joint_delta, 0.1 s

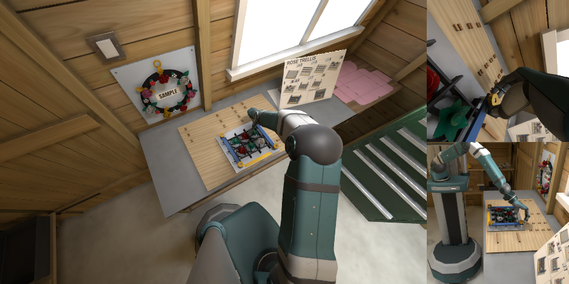R joints -58 53 86 -4 -39, 433 579 870, 43 -2 -90, 4 100 0, 28, tips 15 21 125, 24 64 125, 7 64 126. Torso joints 654. Base. Head 63 63. Camera -31 230 1585, 21 41 -89, 89 -45 0

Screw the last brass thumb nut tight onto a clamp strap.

R507509463566617497t500500500i500496500m500500499 B500500500
